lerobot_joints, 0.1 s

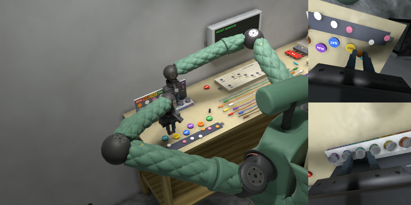R joints 116 29 -115 98 111 -76 77, 792 -59 74, 0 0 -100, 27 96 0, 42. L joints 125 43 -120 124 109 -73 56, 616 146 71, -1 0 -100, 26 96 0, 20. Torso joints 444. Base. Camera -366 1002 1279, 63 -49 -61, -68 -72 -12
{"right_j1.pos": 115.8, "right_j2.pos": 28.6, "right_j3.pos": -114.7, "right_j4.pos": 97.6, "right_j5.pos": 111.0, "right_j6.pos": -76.3, "right_j7.pos": 76.9, "right_grip.pos": 39, "left_j1.pos": 125.2, "left_j2.pos": 43.3, "left_j3.pos": -119.9, "left_j4.pos": 124.1, "left_j5.pos": 108.7, "left_j6.pos": -73.2, "left_j7.pos": 56.1, "left_grip.pos": 18, "t1.pos": 443.8, "forward.pos": 0.0, "left.pos": 0.0, "turn_left.pos": 0.0}

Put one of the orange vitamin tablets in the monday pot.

{"right_j1.pos": 117.8, "right_j2.pos": 29.7, "right_j3.pos": -113.8, "right_j4.pos": 101.2, "right_j5.pos": 111.9, "right_j6.pos": -77.1, "right_j7.pos": 77.9, "right_grip.pos": 30, "left_j1.pos": 123.6, "left_j2.pos": 40.8, "left_j3.pos": -119.3, "left_j4.pos": 116.6, "left_j5.pos": 110.0, "left_j6.pos": -74.3, "left_j7.pos": 51.3, "left_grip.pos": 14, "t1.pos": 442.9, "forward.pos": 0.0, "left.pos": 0.0, "turn_left.pos": 0.0}
